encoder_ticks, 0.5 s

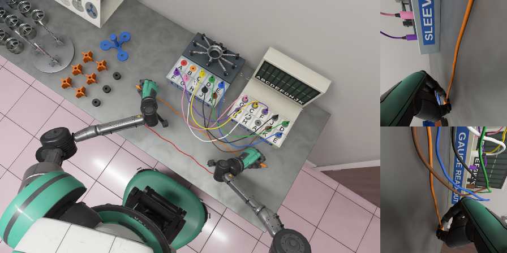R joints 78 38 -118 100 13 -89 64, 494 -259 832, 12 -78 -62, 99 14 1, 1, tips 15 36 124, 16 60 126, 7 44 68, -10 40 60, -21 40 54. L joints 26 40 -49 96 -17 -85 29, 500 343 832, -1 79 -62, -100 -1 0, 2, tips 15 -35 125, 16 -58 126, 6 -44 68, -10 -40 60, -21 -40 54. Torso joints 312. Base. Camera 275 -58 1877, 18 12 -98, 54 -84 0
2932,2476,707,3186,2194,1036,2774,1,15,36,124,16,60,126,7,44,68,-10,40,60,-21,40,54,2347,2502,1495,3144,1851,1086,2381,2,15,-35,125,16,-58,126,6,-44,68,-10,-40,60,-21,-40,54,312,0,0,2048

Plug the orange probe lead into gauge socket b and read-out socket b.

2989,2631,728,3425,2238,1045,2798,0,16,42,122,17,52,124,7,45,65,-10,42,57,-21,40,52,2217,2651,1609,3415,1987,1041,2442,0,16,-46,121,18,-46,122,6,-44,64,-10,-42,56,-21,-41,52,312,0,0,2048
